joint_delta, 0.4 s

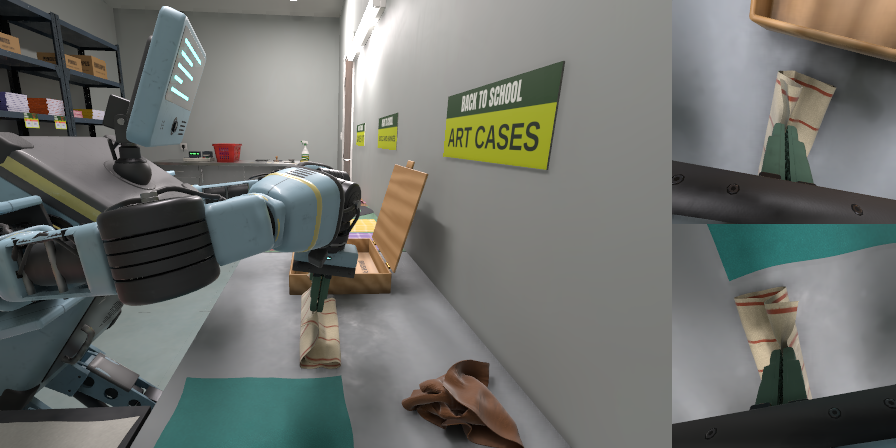R joints 141 32 -98 90 113 -91 -32, 533 -143 96, -15 8 -99, -99 0 15, 2. L joints 131 10 -83 76 104 -99 -21, 531 2 96, -16 -6 -99, 99 1 -16, 2. Torso joints 276. Base. Camera 524 -751 398, 7 97 -23, 100 -6 2

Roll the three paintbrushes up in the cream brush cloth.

R502499501500502498502499 L500501501504501500503499 B500500500
